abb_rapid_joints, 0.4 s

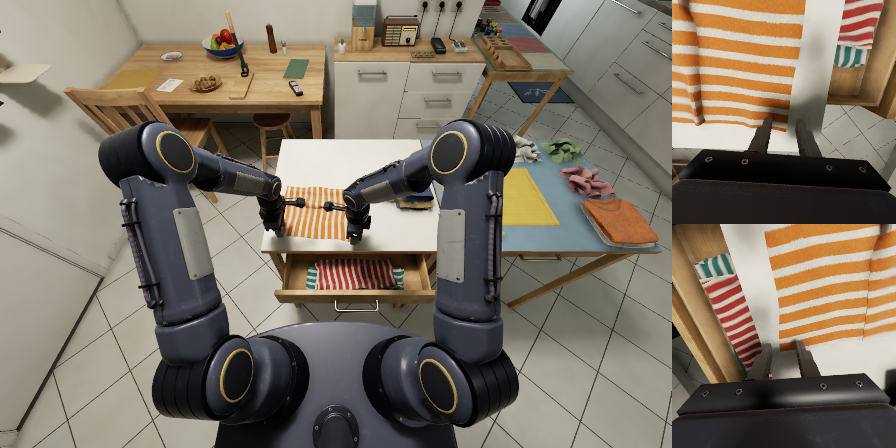R joints -15 56 2 97 -37 38 -35, 474 -62 854, 2 0 -100, 99 -14 2, 34. L joints -1 51 -2 95 -30 38 -69, 502 190 854, 1 -1 -100, -100 5 -1, 34. Torso joints 570. Base. Head 0 56. Camera 45 0 1571, 56 0 -83, 0 -100 0
T_ROB_R: MoveAbsJ [-14.7,55.8,1.8,96.9,-36.5,37.6,-34.9], vmax, fine, tool0;
T_ROB_R: g_MoveTo 33.9;
T_ROB_L: MoveAbsJ [-1.0,50.7,-2.3,94.9,-30.2,37.7,-69.0], vmax, fine, tool0;
T_ROB_L: g_MoveTo 33.9;
Set_torso [569.9];
Set_base [0.0,0.0,0.0];
Set_head [-0.1,56.1];

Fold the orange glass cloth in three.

T_ROB_R: MoveAbsJ [-14.7,57.6,1.0,96.8,-37.3,35.7,-34.2], vmax, fine, tool0;
T_ROB_L: MoveAbsJ [-0.8,52.4,-2.9,94.7,-30.7,36.0,-68.6], vmax, fine, tool0;
Set_base [0.1,-0.1,0.0];
